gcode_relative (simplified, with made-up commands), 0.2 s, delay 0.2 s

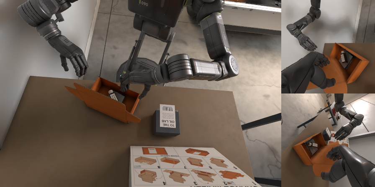R 551 -153 1025, 47 12 -88, -20 98 3, 52, tips 15 13 124, 21 80 126, 4 81 125, -12 81 122, -27 83 109. L 530 105 1014, 46 -9 -89, 20 98 0, 53, tips 15 -13 125, 21 -80 126, 4 -81 126, -12 -81 122, -27 -83 110. Base. Camera 781 181 1570, -42 -8 -90, -39 91 10

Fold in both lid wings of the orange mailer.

T1 G91 G1 X11.1 Y2.4 Z6.8 A0.0 B-2.8 C7.2 S52.4
T2 G91 G1 X17.2 Y15.5 Z11.5 A-0.3 B-3.6 C-7.1 S52.9
